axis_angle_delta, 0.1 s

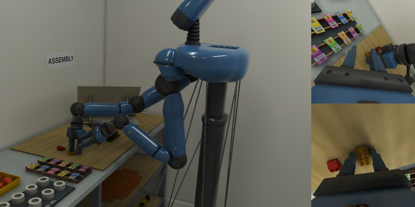R 553 239 23, 2 9 -100, -97 24 0, 45. L 461 317 116, 82 22 -53, 49 -75 45, 38. Base. Camera -324 1533 690, 32 -92 -25, -94 -34 6

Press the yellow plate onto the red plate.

right position: 0.0 0.0 0.0; gripper: 0.5
left position: 0.0 0.0 0.0
base: 0.0 0.0 0.0
